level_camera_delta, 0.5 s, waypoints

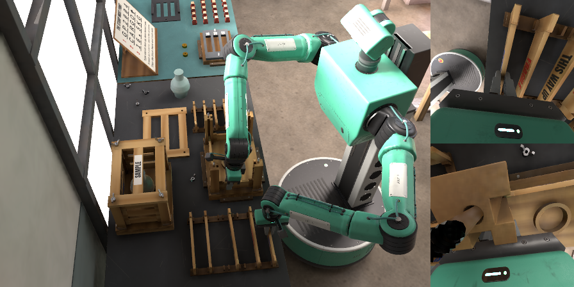R 27 1402 948, -14 99 -1, -10 0 100, 24. L 168 1426 759, 0 100 0, -100 0 -10, 8. Base. Camera 1472, -1 77 63, 100 2 0

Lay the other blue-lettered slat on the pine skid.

R499461511499493500500 L503466508500500500492 B500500500
